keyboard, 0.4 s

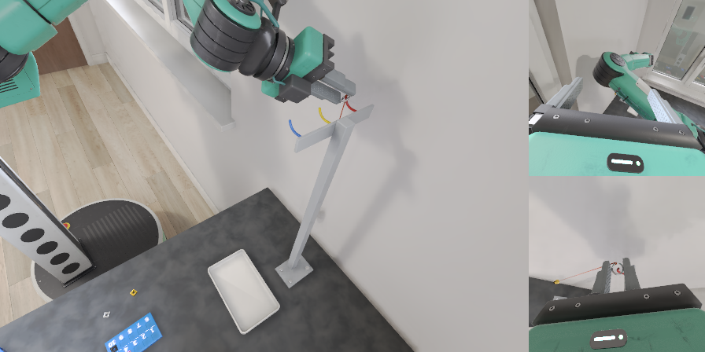R 144 240 395, 87 45 18, 48 -78 -39, 21. L -357 -8 766, 85 22 -47, -49 5 -87, 110. Camera 756, 6 76 65, 100 -8 0

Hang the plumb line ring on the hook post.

R> d2 f4 s2 x21
